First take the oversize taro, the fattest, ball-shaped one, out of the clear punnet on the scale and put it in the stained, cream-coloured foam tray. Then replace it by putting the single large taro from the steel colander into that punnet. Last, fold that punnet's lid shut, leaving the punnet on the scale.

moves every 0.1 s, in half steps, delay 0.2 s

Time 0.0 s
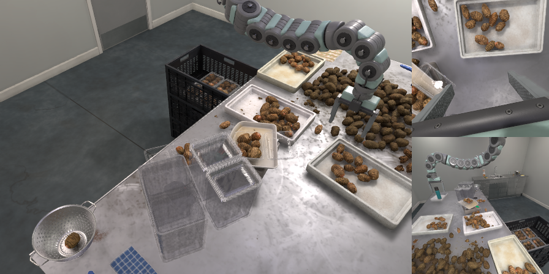C545 R630699463500600500578500437110e591628500

hold
B501497500
B503491500
B506481500
B509471500
B512462500
B515455500
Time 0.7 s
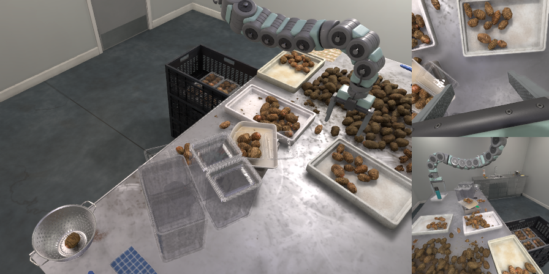C545 R625699465500600500578500437110e587628501

B517448499
B518443499
B519439500
B520436500
B521435500
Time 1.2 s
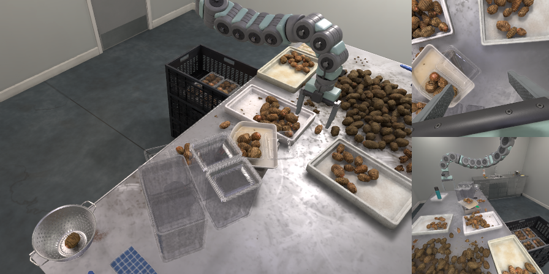C545 R598699475500600500578500437110e562628511

B521436499
B520437499
B519440500
B517445500
B516451500
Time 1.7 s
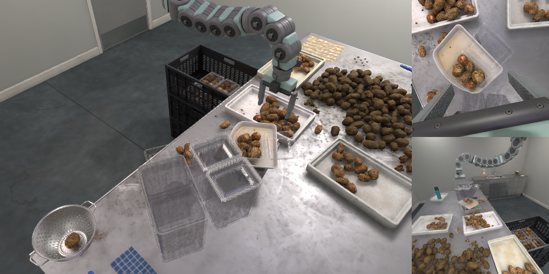C545 R567699487500600500578500437110e527628524

B514458500
B511466500
B508475500
B505484500
B502493500
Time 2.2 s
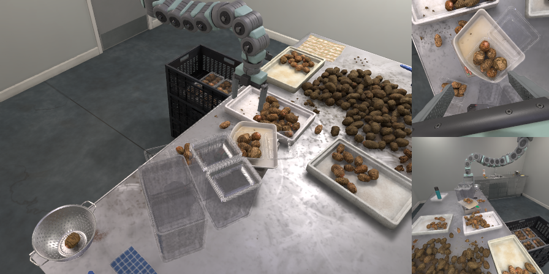C545 R541699497500600500578500437110e502628534

hold
hold
hold
hold
E501500
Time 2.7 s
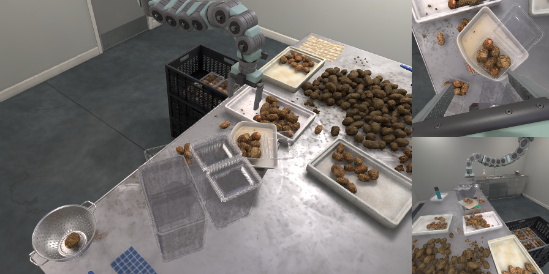C545 R538699498500600500578500437110e498628535

E516500
E545500
E579500
E604500
E612500
E601500
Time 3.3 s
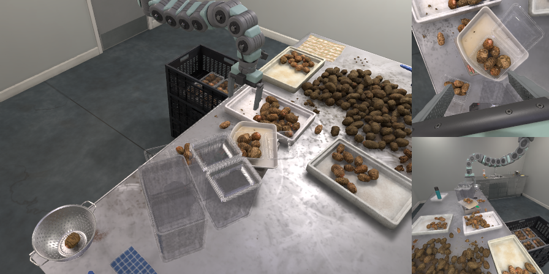C545 R538699498500600500578500437110e498628535

E571500
hold
hold
hold
hold
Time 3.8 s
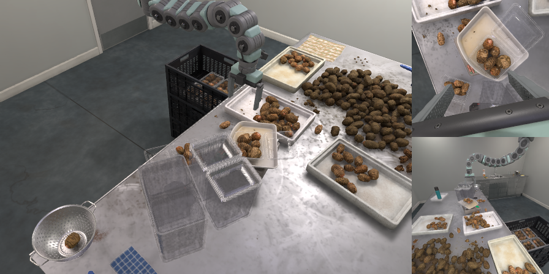C545 R538699498500600500578500437110e498628535

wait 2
R500500500500500500460
R502506496497494501460
R505512494494486499460e489492499
R508522488489478499500
R509528482485470499460
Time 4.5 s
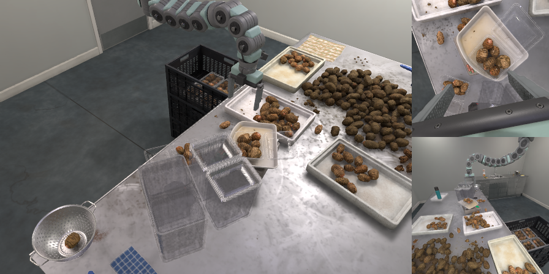C545 R538700498500600499580500439105e498628535

R514532482483466498500
R514532480483466498500
R514532482482466500500
R516532481483466498500
R514532482483464498500e484490496
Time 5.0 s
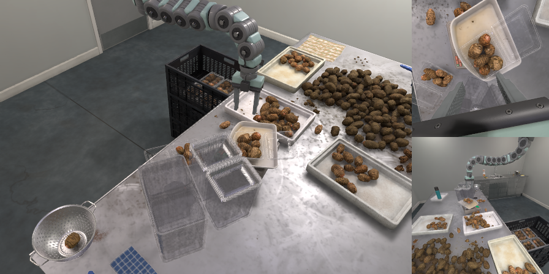C545 R541707493502599486593493463061e496628536

R514532482483464498500e485488495
R513532480481466497500
R515534483483466498500
R515530483483464498500
R517530484483464498500
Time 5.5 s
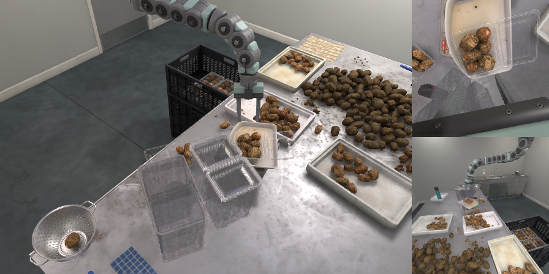C545 R545716489509596473599490494061e493627535

R514534485483466498500e521470495
R517532484483466498500e532462494
R515526476480466499500e532472498
R515530483483466498500e517502497
R518530487483466498500
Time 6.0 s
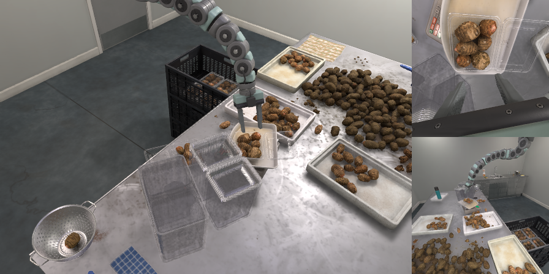C545 R549724484519591463596491527061e497623535

R515530483482466500500
R519530485482464500500
R516530486483466498500
R512526490487474498500
R508518493491482500500
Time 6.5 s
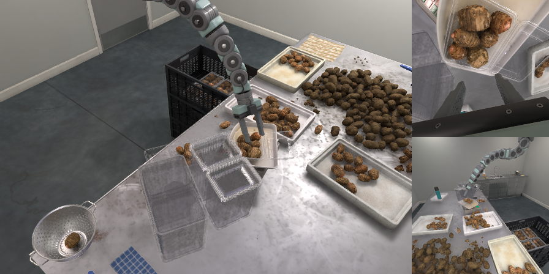C545 R553732480532585457583497555061e498628533

R507506495494490499500
hold
hold
hold
hold
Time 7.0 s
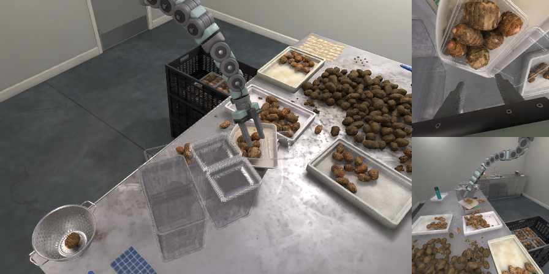C545 R554735479537582456576500565061e495634532

R502508501
R502520501
R502538501
R502550501
R499552502
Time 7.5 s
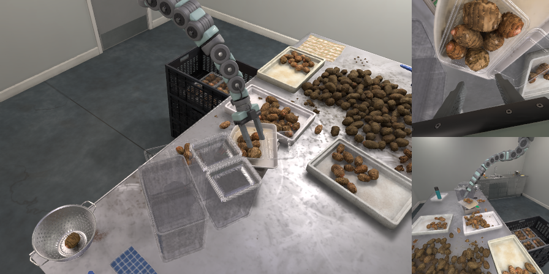C545 R554737479537582456577500564061e494637532

R501546503
R499534497
R499532502
R499526502
R501520498
